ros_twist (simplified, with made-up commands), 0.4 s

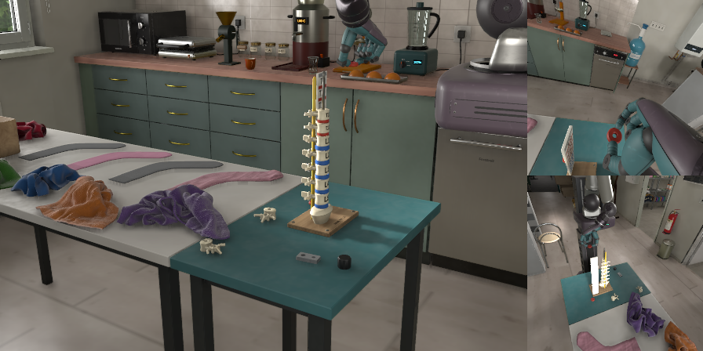R 400 -159 366, 31 -14 -94, -41 -91 0, 12, tips 18 28 107, 18 64 108, 6 45 63, -10 43 56, -22 42 51. Base. Camera -64 1127 561, 45 -83 -32, -88 -47 -1

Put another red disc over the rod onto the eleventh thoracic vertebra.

twist: {linear: {x: 0.067, y: 0.129, z: -0.003}, angular: {x: -0.01, y: 0.00, z: -0.06}}
gripper: {position: 0.000}
thumb: {thumb_x: 0.000, thumb_y: 0.000, thumb_z: 0.000}
index: {index_x: 0.000, index_y: 0.000, index_z: 0.000}
middle: {middle_x: 0.000, middle_y: 0.000, middle_z: 0.000}
ring: {ring_x: 0.000, ring_y: 0.000, ring_z: 0.000}
little: {little_x: 0.000, little_y: 0.000, little_z: 0.000}
cmd_vel: {linear: {x: 0.000, y: 0.000}, angular: {z: 0.000}}
